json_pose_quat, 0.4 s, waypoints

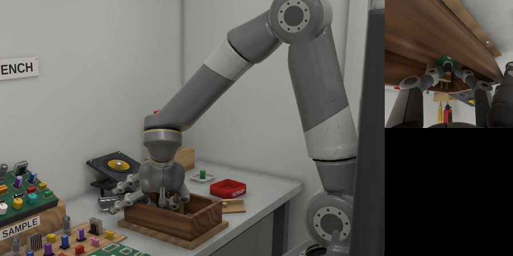R 554 11 843, 39 -35 -85, 72 70 4, 22, tips 0 -23 176, 30 125 157, 0 22 178, -30 125 157. Base. Camera -342 869 1341, 66 -72 -23, -74 -68 1
{"arm": {"position": [0.554, 0.011, 0.843], "rotation": [0.261, 0.379, 0.883, -0.089], "gripper": 0.022, "thumb": [0.000, -0.023, 0.176], "index": [0.030, 0.125, 0.157], "middle": [0.000, 0.022, 0.178], "ring": [-0.030, 0.125, 0.157]}, "base": [0.000, 0.000, 0.000]}

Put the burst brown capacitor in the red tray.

{"arm": {"rotation": [0.262, 0.378, 0.883, -0.088], "gripper": 0.000, "thumb": [0.000, -0.012, 0.176], "index": [0.030, 0.124, 0.157], "middle": [0.000, 0.002, 0.171]}}
